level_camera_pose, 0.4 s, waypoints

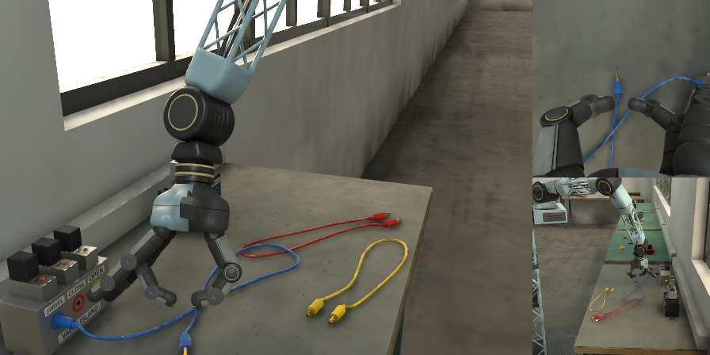R -121 458 725, -7 90 -44, -100 -7 2, 20, tips 0 -23 158, 30 122 160, 0 21 160, -30 116 164. Camera 514, 0 34 94, 100 0 0
R470614431493590456400493502020t500500500i500500500m500500500r500500500

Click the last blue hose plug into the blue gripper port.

R470622431493590456400493502021t500499499i500504496r500505495
